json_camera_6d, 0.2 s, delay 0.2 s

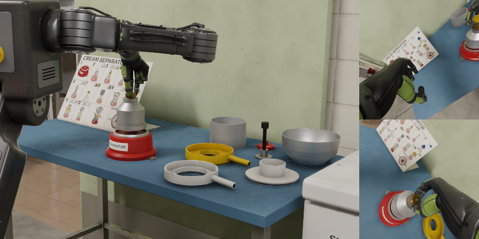R -158 -89 1804, 0 98 22, 22 -21 95, 26, tips 15 26 124, 24 68 125, 6 66 125, -10 42 56, -22 42 51. L -470 -224 1913, -1 98 21, -72 14 -68, 25, tips 16 -19 106, 17 -74 107, 7 -43 74, -10 -40 66, -21 -40 59. Base. Camera 524, 1 -98 -22
{"right": {"position": [-0.158, -0.089, 1.804], "rotation": [-0.976, -0.050, 0.212, 0.218, -0.209, 0.953], "gripper": 0.026, "thumb": [0.015, 0.026, 0.124], "index": [0.024, 0.068, 0.125], "middle": [0.006, 0.066, 0.125], "ring": [-0.010, 0.042, 0.056], "little": [-0.022, 0.042, 0.051]}, "left": {"position": [-0.470, -0.224, 1.913], "rotation": [0.699, 0.155, -0.698, -0.715, 0.139, -0.685], "gripper": 0.025, "thumb": [0.016, -0.019, 0.106], "index": [0.017, -0.074, 0.107], "middle": [0.007, -0.043, 0.074], "ring": [-0.010, -0.040, 0.066], "little": [-0.021, -0.040, 0.059]}, "base": [0.000, 0.000, 0.000]}

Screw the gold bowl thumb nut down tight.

{"right": {"position": [-0.159, -0.090, 1.806], "rotation": [-0.902, -0.095, 0.421, 0.431, -0.195, 0.881], "gripper": 0.013, "thumb": [0.016, 0.027, 0.124], "index": [0.024, 0.067, 0.125], "middle": [0.006, 0.066, 0.125], "ring": [-0.010, 0.043, 0.056], "little": [-0.022, 0.042, 0.050]}, "left": {"position": [-0.471, -0.224, 1.915], "rotation": [0.699, 0.155, -0.698, -0.715, 0.139, -0.685], "gripper": 0.025, "thumb": [0.016, -0.019, 0.106], "index": [0.017, -0.074, 0.107], "middle": [0.007, -0.043, 0.074], "ring": [-0.010, -0.040, 0.066], "little": [-0.021, -0.040, 0.059]}, "base": [0.000, 0.000, 0.000]}
